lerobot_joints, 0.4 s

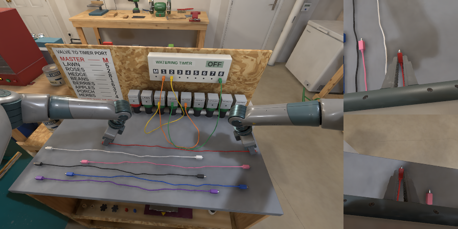R joints 85 38 -116 99 -112 89 -22, 583 -353 20, 0 -50 -87, -100 0 0, 13. L joints 80 41 -109 99 64 -93 154, 582 368 20, 0 50 -87, 100 -1 -1, 12. Torso joints 801. Base. Head 4 44. Camera 139 6 670, 71 5 -70, 7 -100 0
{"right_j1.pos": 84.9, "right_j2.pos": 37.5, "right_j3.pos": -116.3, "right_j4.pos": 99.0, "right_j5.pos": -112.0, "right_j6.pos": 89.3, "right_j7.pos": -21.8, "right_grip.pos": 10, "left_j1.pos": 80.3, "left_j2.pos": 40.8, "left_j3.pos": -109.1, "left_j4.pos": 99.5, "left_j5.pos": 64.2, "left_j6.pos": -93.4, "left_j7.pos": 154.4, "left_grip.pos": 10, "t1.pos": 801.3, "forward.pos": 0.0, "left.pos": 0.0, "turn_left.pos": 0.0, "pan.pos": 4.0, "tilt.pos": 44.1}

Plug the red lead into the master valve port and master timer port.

{"right_j1.pos": 87.1, "right_j2.pos": 37.5, "right_j3.pos": -115.9, "right_j4.pos": 101.0, "right_j5.pos": -110.3, "right_j6.pos": 91.1, "right_j7.pos": -21.7, "right_grip.pos": 0, "left_j1.pos": 81.9, "left_j2.pos": 40.9, "left_j3.pos": -108.3, "left_j4.pos": 101.1, "left_j5.pos": 65.6, "left_j6.pos": -95.3, "left_j7.pos": 154.7, "left_grip.pos": 0, "t1.pos": 802.1, "forward.pos": 0.2, "left.pos": 0.0, "turn_left.pos": 0.0, "pan.pos": 3.9, "tilt.pos": 44.1}
